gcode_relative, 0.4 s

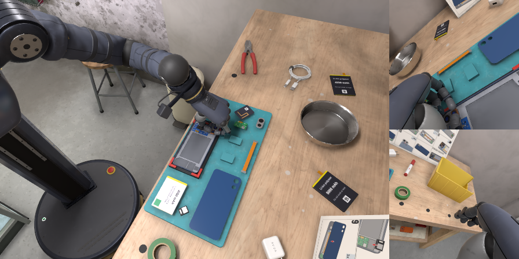R 373 13 280, 0 0 -100, 100 0 0, 96, tips 15 -12 123, 21 106 124, 4 106 125, -13 107 122, -28 104 102. L 424 486 20, 0 0 -100, -89 -45 0, 2, tips 18 -34 107, 18 -57 108, 7 -44 65, -10 -42 58, -22 -41 52. Base. Camera 700 217 616, -45 33 -83, 66 75 -6

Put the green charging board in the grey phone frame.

T2 G91 G1 X0.0 Y0.0 Z0.0 A0.0 B0.0 C0.0 S4.0
T2 M100 (thumb) -0.8 0.0 -0.1
T2 M100 (index) -0.1 -2.5 0.2
T2 M100 (middle) 0.0 0.5 5.6
T2 M100 (ring) 0.4 0.0 3.0
T2 M100 (little) -0.4 1.0 3.7
